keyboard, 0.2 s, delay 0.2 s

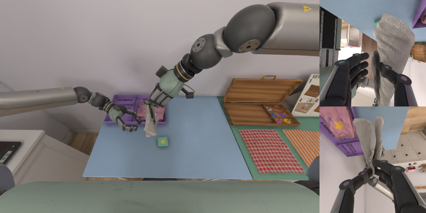R -30 307 281, -62 78 6, -10 -1 -99, 1, tips 0 -9 144, 23 8 147, 0 10 145, -23 21 147. L -121 487 266, 84 34 -42, 45 0 89, 20, tips 0 19 145, 23 -18 147, 0 -18 147, -23 -18 147. Base. Head 0 52. Camera 1451, 0 79 62, 100 0 0

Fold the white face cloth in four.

R> x1 L> d6 s4
